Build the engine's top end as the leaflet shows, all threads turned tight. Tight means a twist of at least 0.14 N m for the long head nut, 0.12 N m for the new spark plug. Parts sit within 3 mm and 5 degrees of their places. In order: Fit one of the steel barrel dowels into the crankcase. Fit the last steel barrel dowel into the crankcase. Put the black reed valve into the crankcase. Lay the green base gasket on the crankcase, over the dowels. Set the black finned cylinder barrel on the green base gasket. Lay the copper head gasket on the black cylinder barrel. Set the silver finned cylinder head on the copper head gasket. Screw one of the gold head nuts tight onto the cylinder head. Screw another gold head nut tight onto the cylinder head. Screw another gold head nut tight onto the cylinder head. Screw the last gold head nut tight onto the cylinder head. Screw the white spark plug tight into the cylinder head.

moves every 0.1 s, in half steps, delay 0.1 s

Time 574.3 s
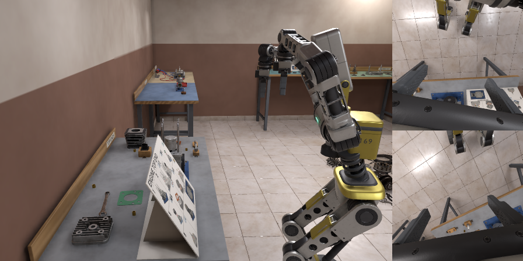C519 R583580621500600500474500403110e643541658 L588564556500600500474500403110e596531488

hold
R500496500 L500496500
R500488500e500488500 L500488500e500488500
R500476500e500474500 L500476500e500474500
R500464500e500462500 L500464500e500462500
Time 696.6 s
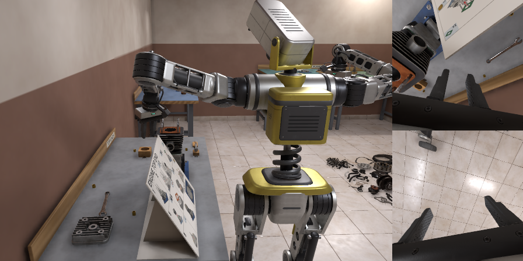C519 R661579593500600501449499586100e700551538 L445610542484597519425501434033e463529466

L426554427503472503500e514508477
L432554424501470503500
L435554421499470502500
L438556420499470502500
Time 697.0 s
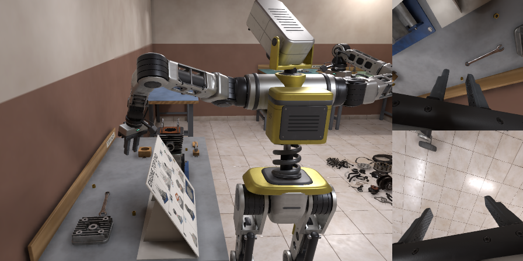C519 R661579593500600501449499586100e700550538 L429622526479596516441501420033e466530461

L443556418500470500500e502516490
L449556414498470499500e499524491
L452556411499470497500e497526492
L457558409497468497500e497528492
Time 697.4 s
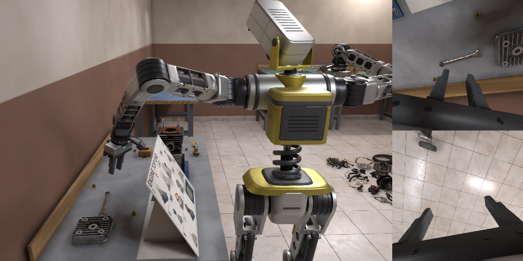C519 R661579593500600501449499586100e700551538 L417634508476596511460500408033e466534459

L463560407498466495500
L469560407498466495500
L474558405498468495500
L479558405499468493500e503550486
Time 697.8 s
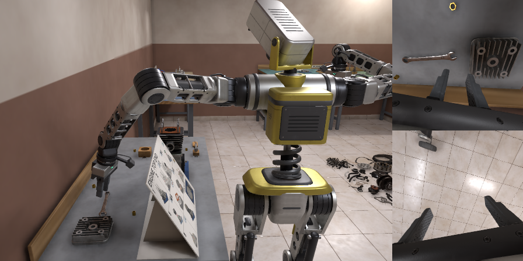C519 R661579593500600501449499586100e700551538 L410647488478597504483500401033e465541458

L483556409499470493500e507558483
L490550418499474493500
L493542443500482496500
L495534470
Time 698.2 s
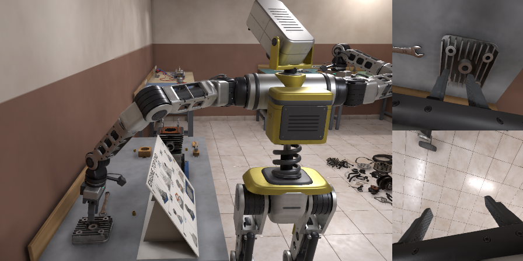C519 R661579593500600501449499586100e700550538 L407658470483599500504500400033e466552455

L498518488
L499506497
L500500500
hold
hold
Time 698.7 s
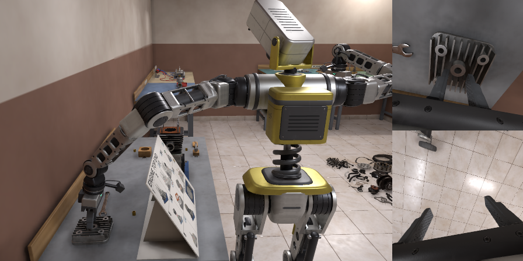C519 R661579593500600501449499586100e700550538 L406661468483599499505500400033e466557455

L502504501500498500500
L504506502
L503506503497498501500
hold
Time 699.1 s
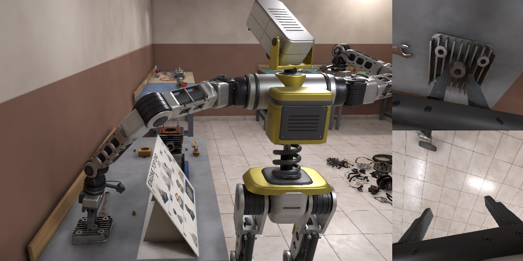C519 R661579593500600501449499586100e700550538 L407662468483599499506500400033e466557455

L502500501500500500500
hold
hold
hold
